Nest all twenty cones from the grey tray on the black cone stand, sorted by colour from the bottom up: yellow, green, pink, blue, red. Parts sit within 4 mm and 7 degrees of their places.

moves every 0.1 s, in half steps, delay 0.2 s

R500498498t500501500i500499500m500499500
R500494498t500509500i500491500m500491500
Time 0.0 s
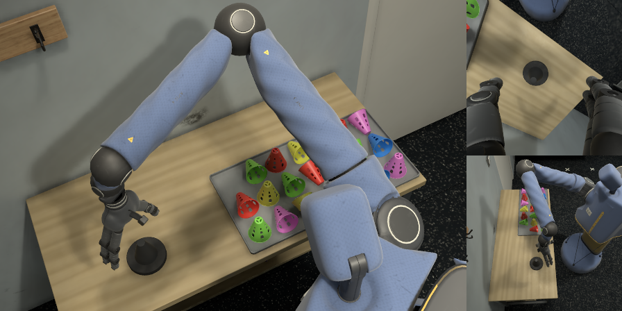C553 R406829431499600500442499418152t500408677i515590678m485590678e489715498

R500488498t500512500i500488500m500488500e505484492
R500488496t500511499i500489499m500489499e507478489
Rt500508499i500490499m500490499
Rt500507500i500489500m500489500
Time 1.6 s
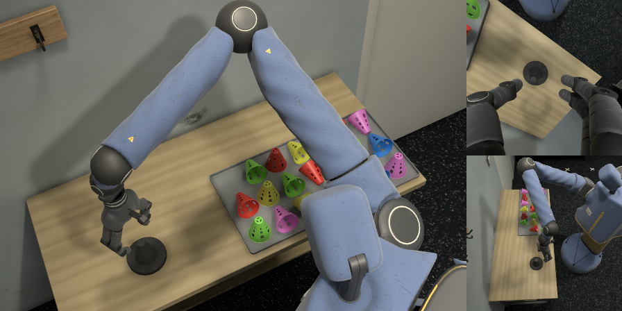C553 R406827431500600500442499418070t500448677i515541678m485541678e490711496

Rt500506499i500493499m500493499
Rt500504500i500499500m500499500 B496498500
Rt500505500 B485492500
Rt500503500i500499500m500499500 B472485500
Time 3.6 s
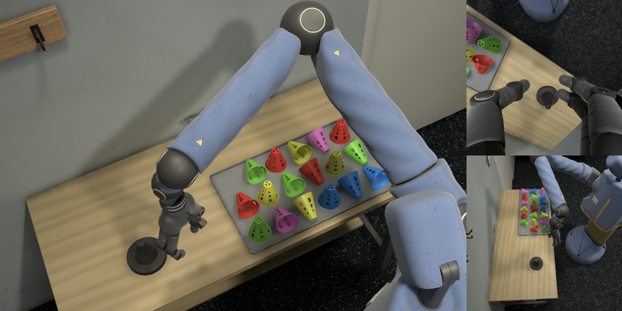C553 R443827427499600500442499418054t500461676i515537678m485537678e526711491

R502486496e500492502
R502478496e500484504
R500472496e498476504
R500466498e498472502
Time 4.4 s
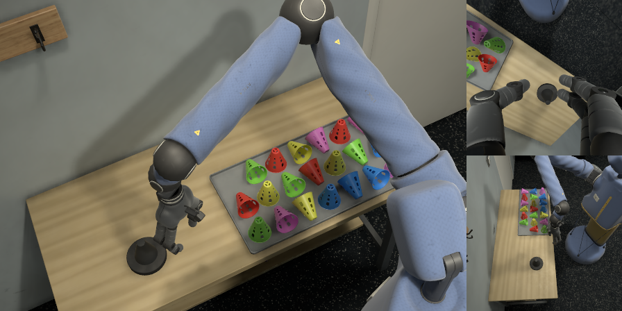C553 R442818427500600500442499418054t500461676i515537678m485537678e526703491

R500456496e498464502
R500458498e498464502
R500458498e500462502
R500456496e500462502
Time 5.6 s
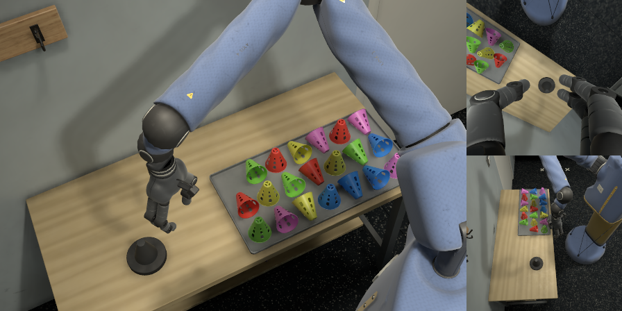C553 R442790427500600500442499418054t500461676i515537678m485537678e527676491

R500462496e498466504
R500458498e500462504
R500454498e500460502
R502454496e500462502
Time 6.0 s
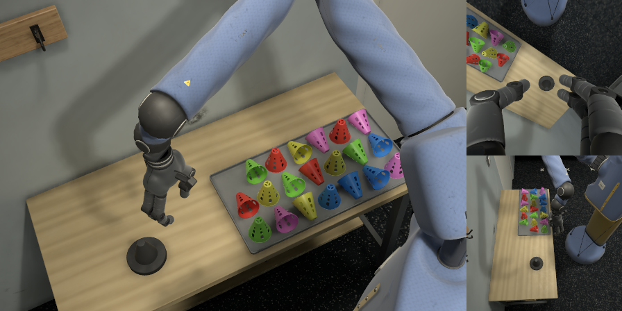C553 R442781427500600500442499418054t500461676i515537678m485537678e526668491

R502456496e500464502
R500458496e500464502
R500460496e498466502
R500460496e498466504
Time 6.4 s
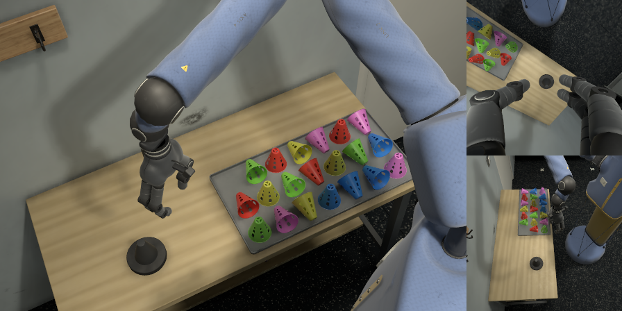C553 R443772427500600500442499418054t500461676i515537678m485537678e527659491

R500458496e498464504
R500452496e500460502
R500456496e500462502
R500460496e500464502
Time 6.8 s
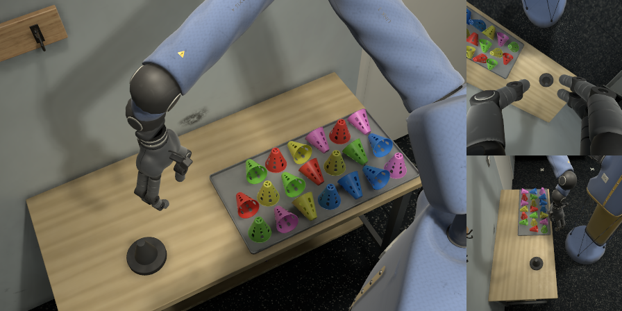C553 R442764427500600500442499418054t500461676i515537678m485537678e526650491

R500462496e498466504
R500456498e500462504
R500452498e500460502
R500454496e500462502
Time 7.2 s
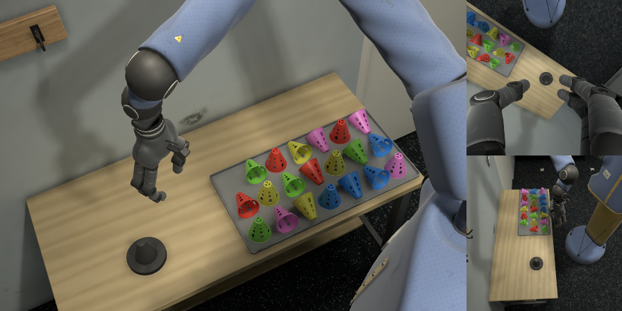C553 R442756427500600500442499418054t500461676i515537678m485537678e526641491

R500460496e498466502
R500460496e500464504
R500462496e498464504
R500466496e495466506
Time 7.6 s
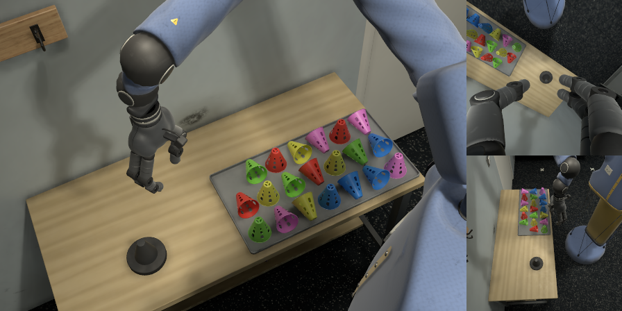C553 R442746427500600500442499418054t500461676i515537678m485537678e526632491

R502474496e498476504
R502482496e500488504
Re500496502
R500494496
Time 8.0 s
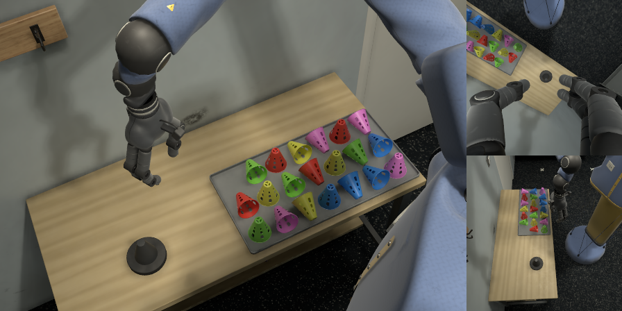C553 R442740427500600500442499418054t500461676i515537678m485537678e526625491

hold
hold
R519504512
R541514529502498502500t500505499i500497499m500497499
R561524547503498506500t500502500i500498500m500498500
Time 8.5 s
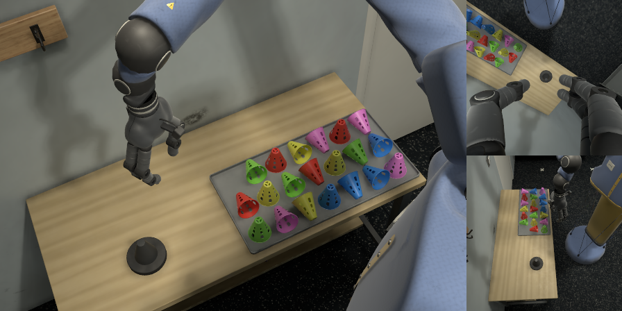C553 R442740427500600500442499418054t500461676i515537678m485537678e526624491

R574532556505496509500t500506499i500496499m500496499e572518560
R578540559505496509500t500499501i500501501m500501501e576522558
R578542557505494509500i500500501m500500501e578528559
R577546554505494509500t500498501e580534559
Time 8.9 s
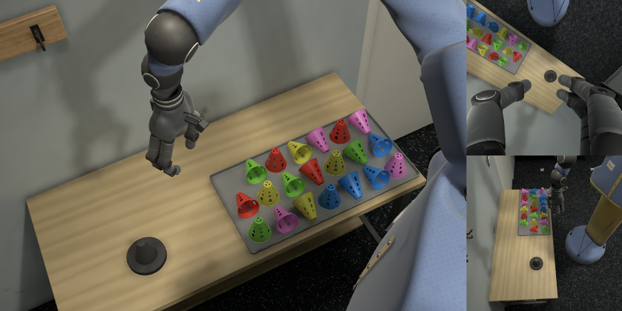C553 R452744435496600501443499418049t500464676i515535678m485535678e537626502

R575546554505496509500e582538557
R574550556505496509500e583542553
R576550556507494509500
R577552554507494509500
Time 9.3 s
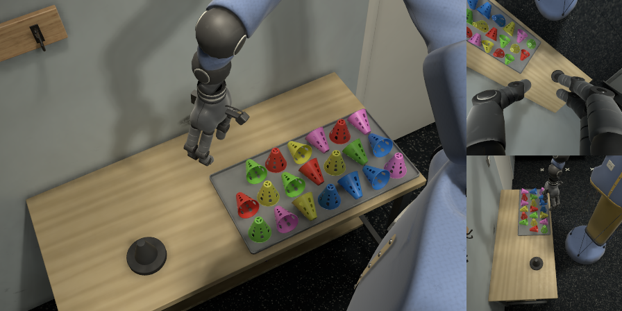C553 R470755450488599505447498415050t500463677i515535678m485535678e554633514

R575554554505496509500
R573556554505496509500e600562545
R571556554507496509500e602560539
R571558552507496509500e609568536
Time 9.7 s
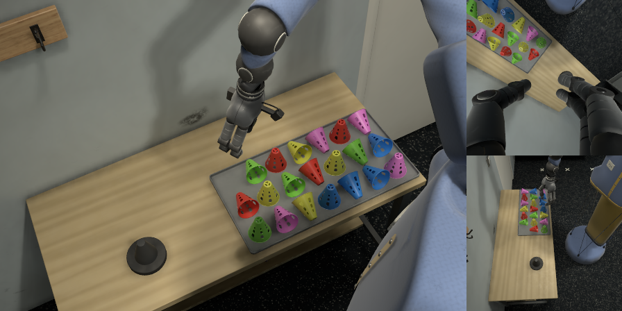C553 R486767463481598508450497413049t500463677i515535678m485535678e574644525

R573560552505496509500e621578531
R573558552505494509500
R573560552507494509500
R571560550507496509500
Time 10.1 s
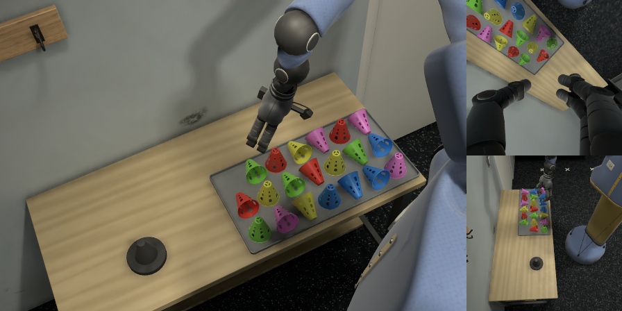C553 R501781476474596510453497412049t500463677i515535678m485535678e596657533

R565558549507496509500e649586496
R565558547505496509500e653584482
R563556547505496509500e656586470
R563556547505496509500e655584458
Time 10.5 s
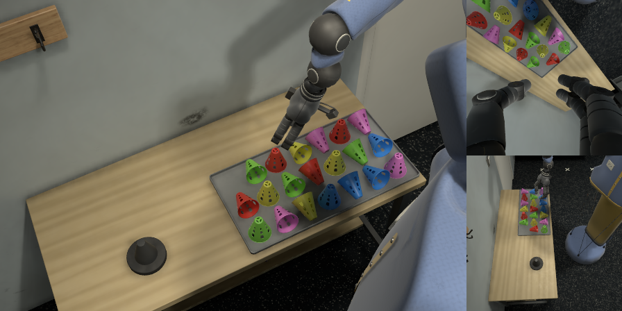C553 R514792487469594513457498410049t500463677i515535678m485535678e625675535

R563556547505496511500e656580448
R563558547505496511500e656578434
R567560549507496511500
R569562552507496511500
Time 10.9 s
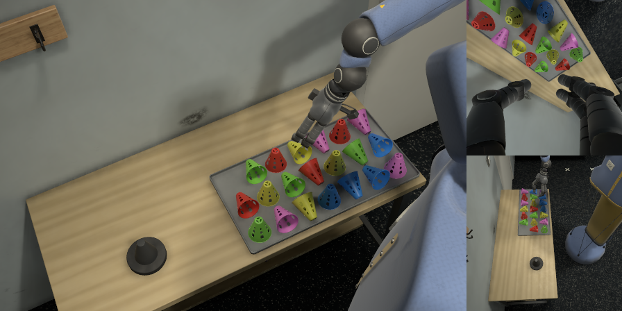C553 R529807499462591515460498408049t500463677i515535678m485535678e655692528

R569562552505496511500
R567560551505496511500
R565560551505496511500e591536423
R556550544505496509500e565524441
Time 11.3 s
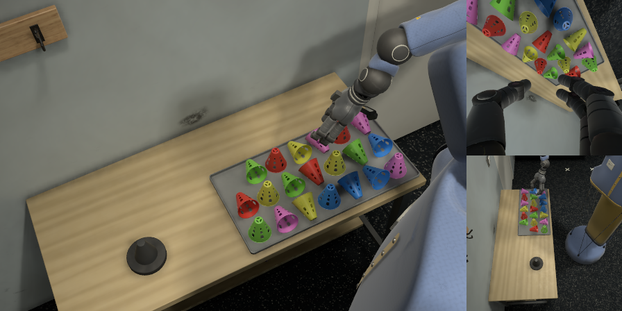C553 R543821511455588517463499407049t500463677i515535678m485535678e682704513

R543536533e538504466
R526520519e516494486
R509506507
hold
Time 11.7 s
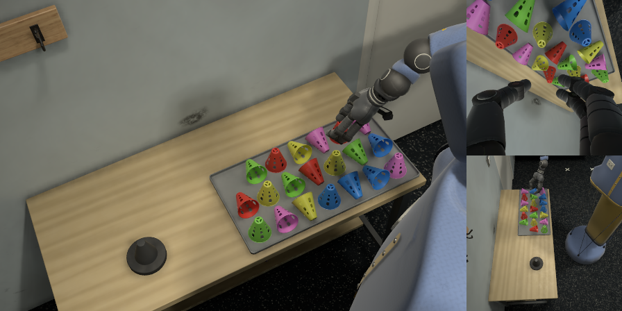C553 R555832521450585518466500406049t500463677i515535678m485535678e695709502

hold
hold
hold
hold
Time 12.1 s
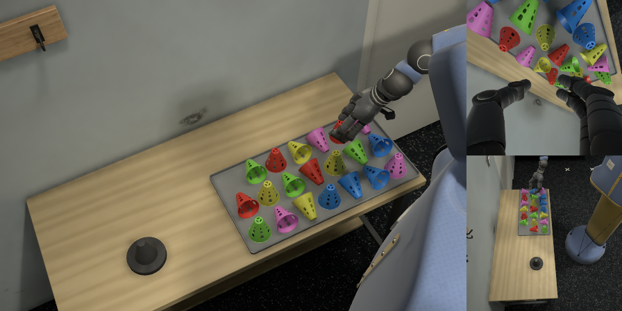C553 R556833522450585518466500406049t500463677i515535678m485535678e696708502

R502498498
hold
R502498500e496494502
R502500500e495488506
R504500500500500498500
R504500500
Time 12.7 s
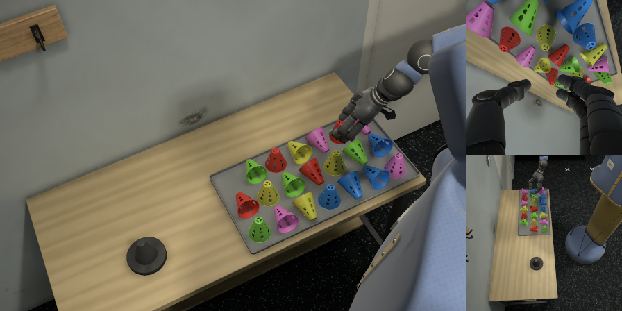C553 R556834523450585518466500406049t500463677i515535678m485535678e696707502

R504500502e496492504
R504502500502500500500e493488505
R504502500e496490504
R502500502e496492504
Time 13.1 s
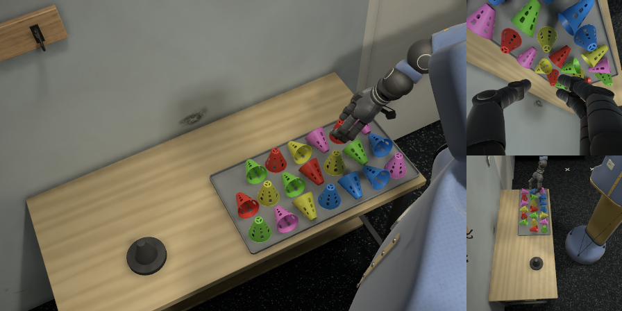C553 R557834523451585518466500406049t500463677i515535678m485535678e695706503

R502502500e493488507
R502504500502502498500e493490509
R502506500e491490511
R502504500e491490509
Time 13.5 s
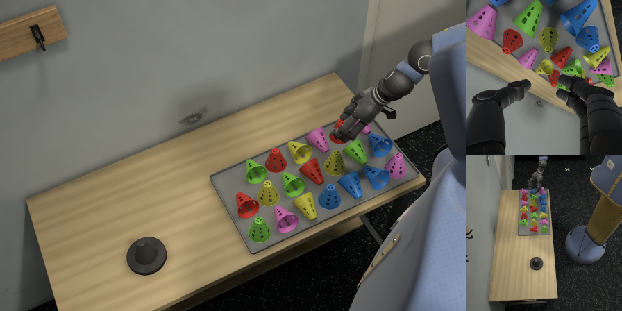C553 R557835524451585519466501406049t500463677i515535678m485535678e693703504

R502504498e489492507
R502506498e491494507
R500506498e489494509
R498508496500498500500e489496509
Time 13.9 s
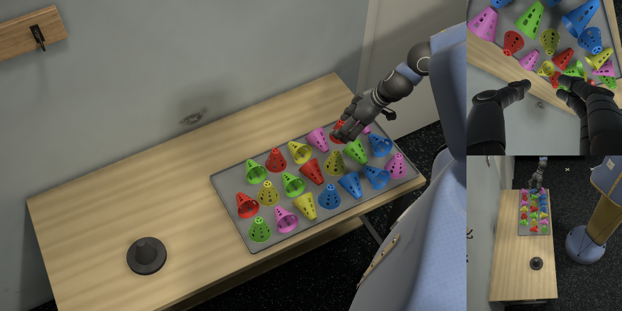C553 R558837525451585520465502406049t500463677i515535678m485535678e691701506

R498508496e491494511
R500508496e489494511
R498508496e489496511
R499508494e489498511
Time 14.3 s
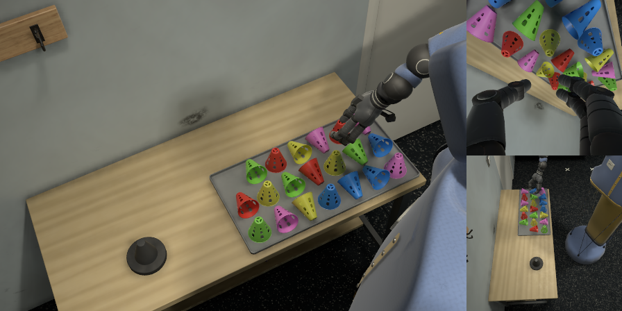C553 R558840525451585519466502406049t500463677i515535678m485535678e688700508

R497506494
R497506494500500502500
R497506494
R499508494
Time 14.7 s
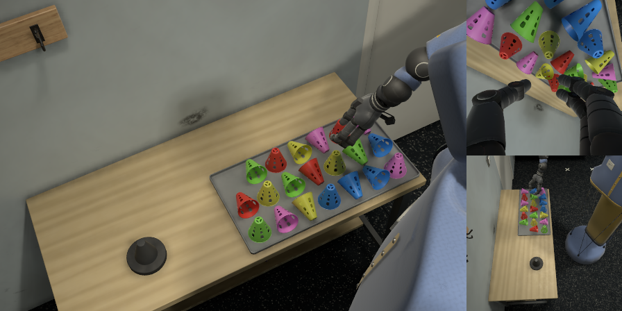C553 R557842524451585519466502406049t500463677i515535678m485535678e686700510

R499506494498500500500
R499506494e489500509
R499506494e491498507
R499504494e495502506
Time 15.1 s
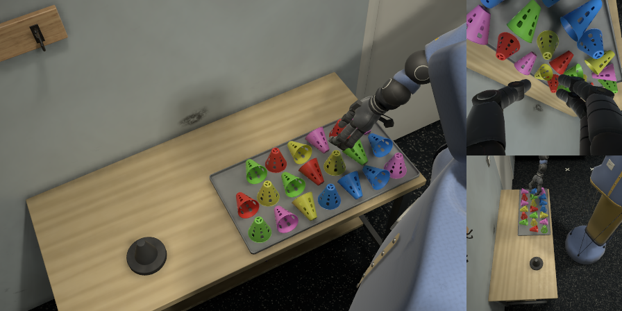C553 R557844524451585519466501406049t500463677i515535678m485535678e685700511

R499502494500500502500e498502504
R499502494e498500504
Re496500504
hold
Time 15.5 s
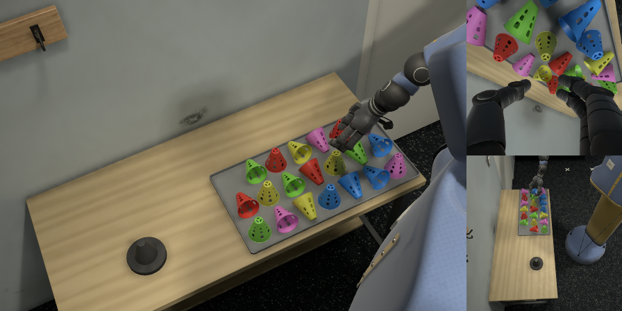C553 R556846523450585518466500406049t500463677i515535678m485535678e683700513

R500498496
hold
hold
hold
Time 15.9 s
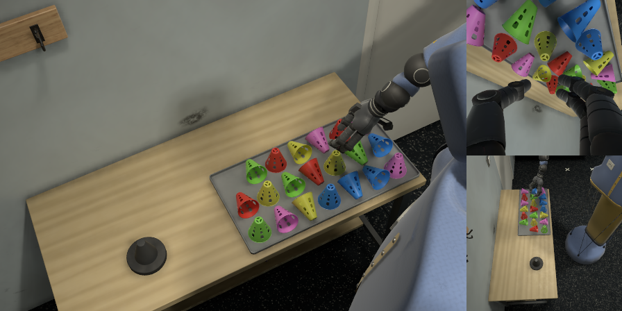C553 R556846522450585518466500406049t500463677i515535678m485535678e683700513

hold
R500522500
R500550502
R500576502
R500588500
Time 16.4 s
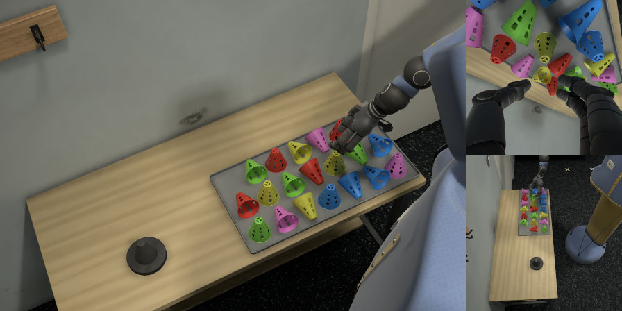C553 R556850523450585518466500406049t500463677i515535678m485535678e681701514

R500582496
R502566496
R502548496
R500538496
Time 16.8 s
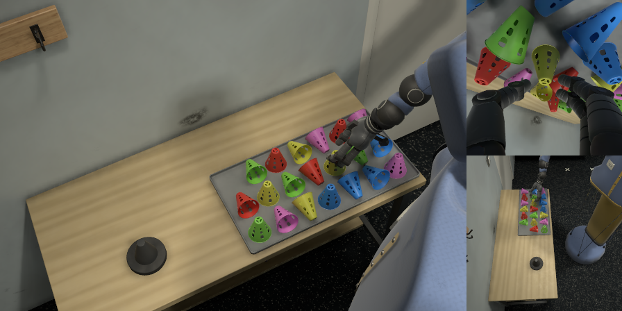C553 R556868523450585518466499406049t500463677i515535678m485535678e672710519

R502522496
hold
hold
hold
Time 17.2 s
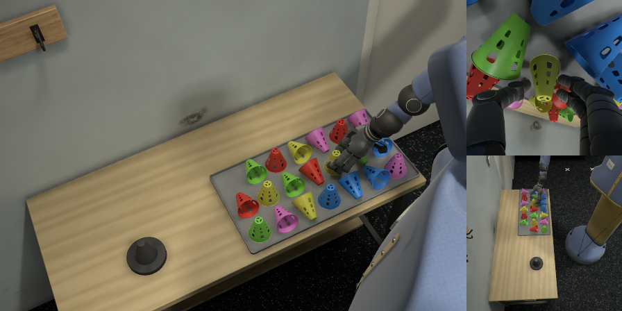C553 R556875523450585518466500406049t500463677i515535678m485535678e668716521

hold
hold
R500496500
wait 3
Rt500506500i500494500m500494500
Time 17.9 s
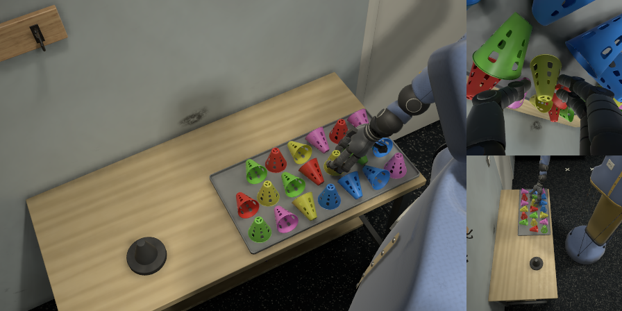C553 R556875523450585518466500406049t500463677i515535678m485535678e668715521

hold
Rt500506500i500494500m500494500
Rt500506500i500494500m500494500
Rt500501500i500499500m500494500
Rm500494499
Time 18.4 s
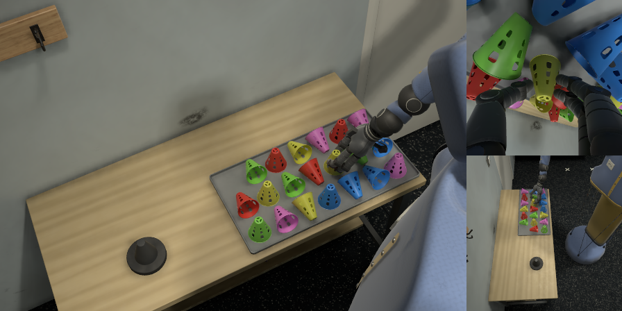C553 R556875523450585518466500406040t500468677i515531679m485530678e668715521

Rm500494500
Rt500506498i500495498m500498499
Rt500510497i500493498m500497499
Rt500511497i500493498m500496498
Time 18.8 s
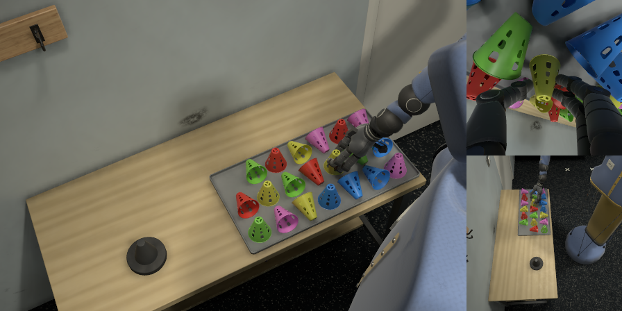C553 R556875523450585518466500406037t500468677i515530679m485524679e668715521

R500488498
R500476498m500495498
R500458498i500493498m500494498
R498442496
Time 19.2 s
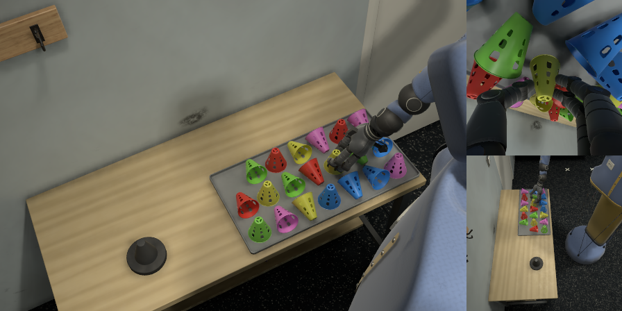C553 R556874523450585518466500406034t500471677i515529678m485525678e668715521

R498432498
R500426498i500492499
R498432498t500510497i500492498m500493498
R498448498i500491498
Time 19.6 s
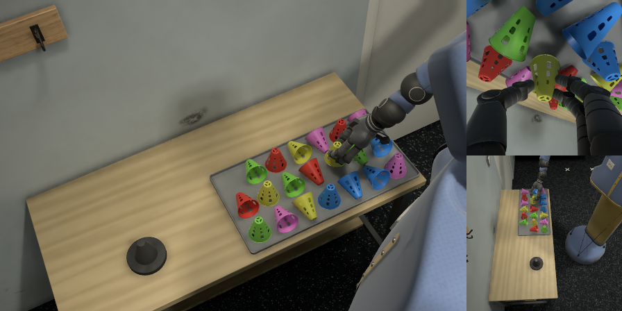C553 R556862523450585518466500406033t500471677i515529678m485524678e674709518

R498468498
R500484498t500510497
R500494498
hold
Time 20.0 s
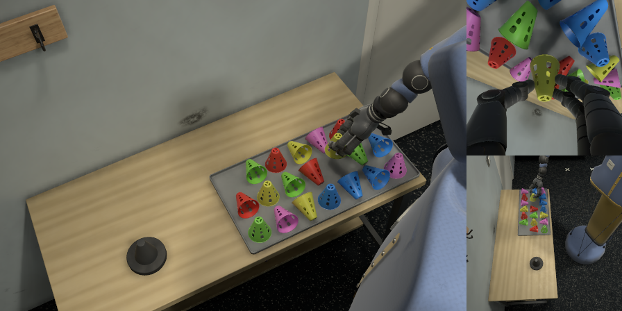C553 R556852523450585518466500406033t500471676i515529678m485524678e679703515

hold
R479488488
R454480475
R429478464
R412478456
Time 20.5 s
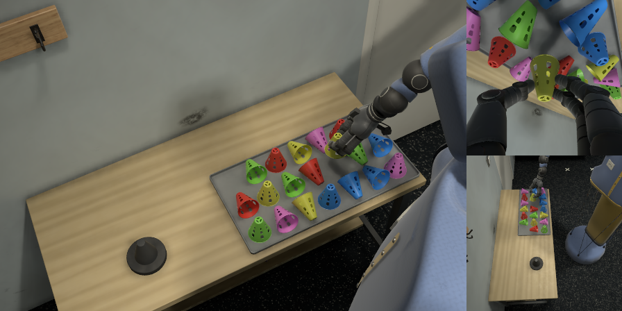C553 R556852523450585518466500406033t500471676i515529678m485524678e679703515

R404480454500502498500
R403482451e424538538
R403484449
R397484449
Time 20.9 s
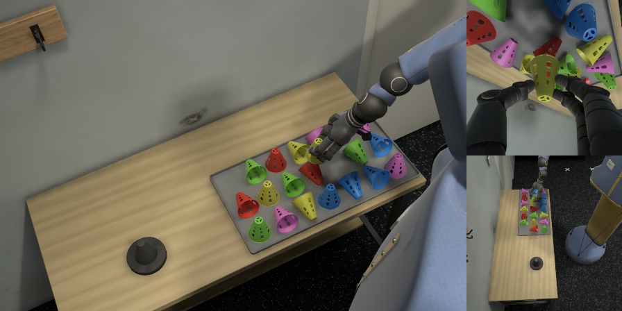C553 R537848514451585518465500406033t500471676i515529678m485524678e669710521

R397488447
R403490449
R403490451
R402488453498502500500
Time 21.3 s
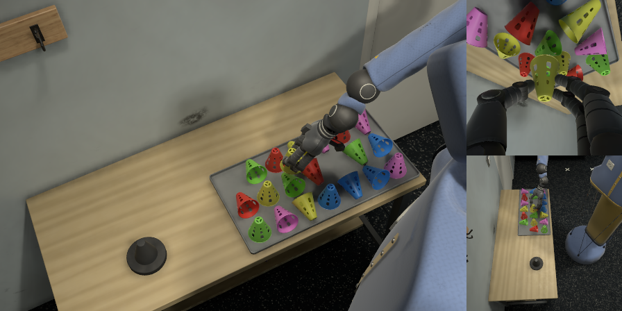C553 R516845504451585518465500406033t500471676i515529678m485524678e650719529

R403490451e385532518
R403490449e382526516
R403492449
R403492451500500498500
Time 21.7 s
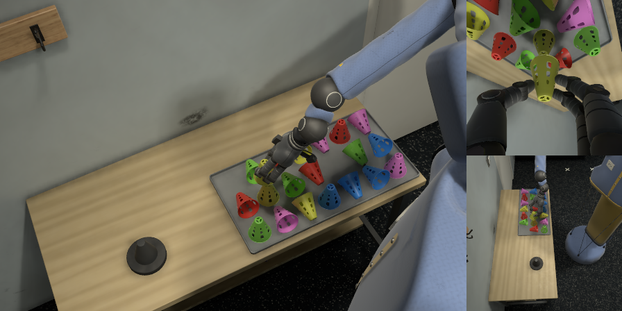C553 R495844494451585518464499407033t500471676i515529678m485524678e626728533

R403492451500502498500
R403494449e378522493
R403494451e380516489
R403494451e383518482
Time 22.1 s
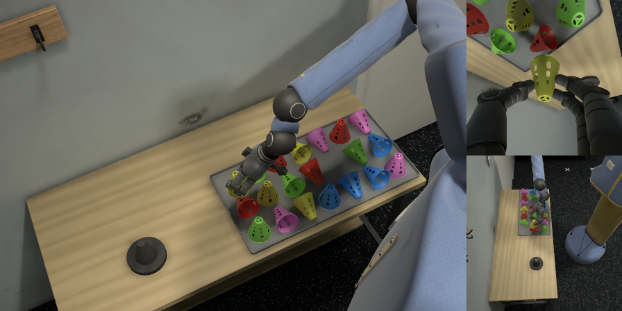C553 R474843483452586518464499407033t500471676i515529678m485524678e600734534

R403496449e386520476
R403496449500502500500e388518472
R403498451e393516468
R403500451e395516463
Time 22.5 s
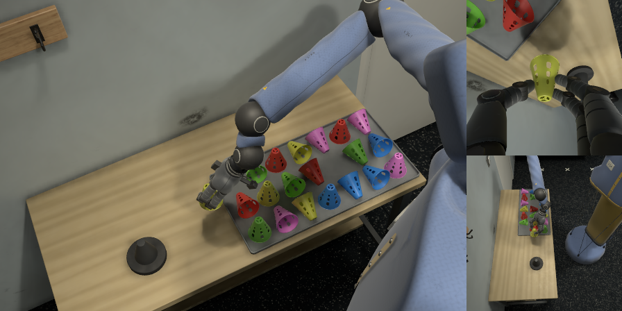C553 R453842473452586518463499407033t500471676i515529678m485524678e574738530

R405500452500500498500e400516459
R403502449e402516455
R403504449e407516452
R405508452500502500500e413516450
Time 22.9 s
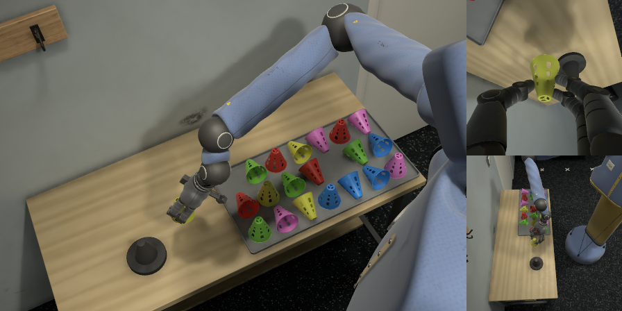C553 R432843463453586518463499407033t500471676i515529678m485524678e551741522

R407512452e417516449
R416514455e427516450
R435516465e446516458
R456514475500500502500e467512470
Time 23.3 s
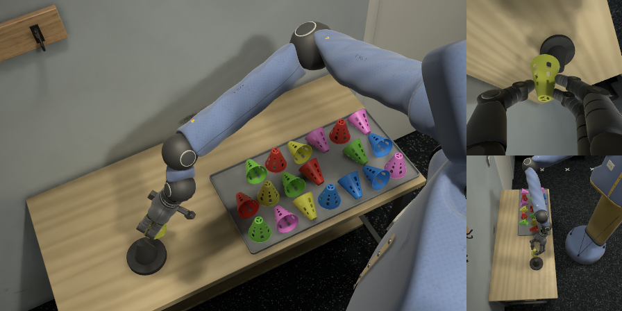C553 R411845452454587517462498407033t500471676i515529678m485524678e531744510

R479508488
R494500495
hold
hold
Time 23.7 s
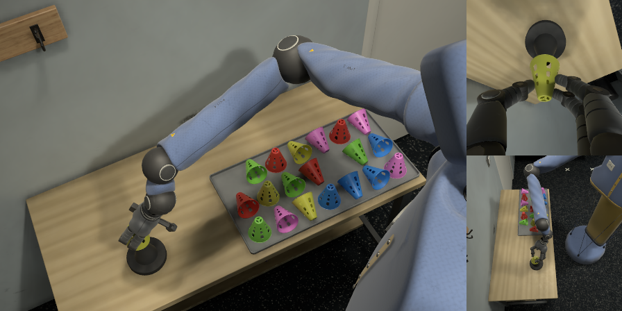C553 R401849447453587518462498408033t500471676i515529678m485524678e522746503

hold
hold
R509516495
R515538492
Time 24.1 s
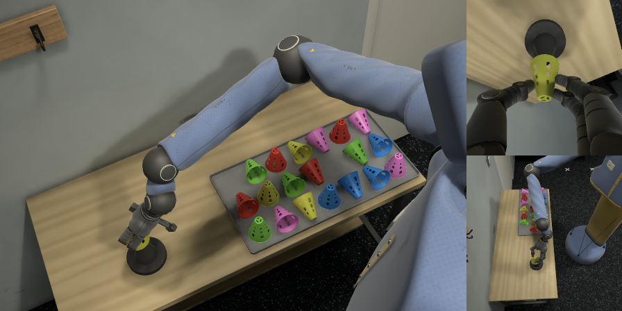C553 R401849447453587517462498407033t500471676i515529678m485524678e522747503

R513558491
R507562495
R502556496e501524488
R500540496
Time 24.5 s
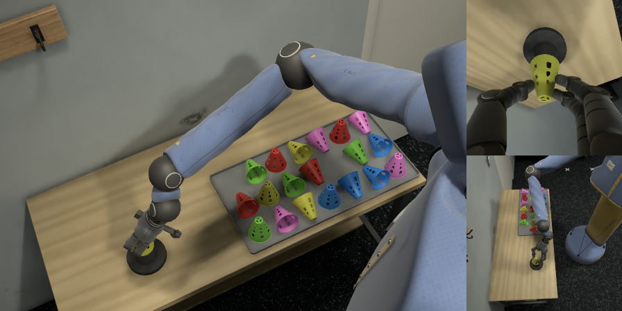C553 R403858446453587517462498408033t500471676i515529678m485524678e523751502

R500530496
R502524496
R502514498
hold
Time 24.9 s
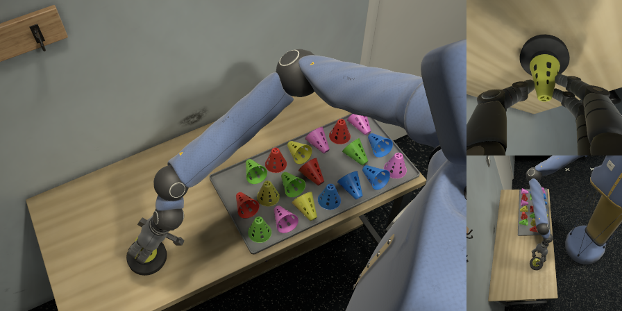C553 R403867446453587518462498408033t500471676i515529678m485524678e524755500

hold
hold
Rt500505499i500495499m500496499
Rt500501500i500499500m500499500
Rt500499500i500501500m500501500
